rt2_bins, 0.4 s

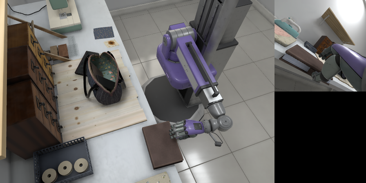R 278 506 54, 67 -14 -73, 71 -15 69, 57, tips 15 11 122, 21 83 123, 4 83 123, -12 83 119, -27 86 105. Camera 575 785 1016, -17 -52 -84, -95 32 0

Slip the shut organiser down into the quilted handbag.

0 123 126 113 106 86 120 114 128 128 128 128 127 128 128 127 128 128 127 128 128 127 128
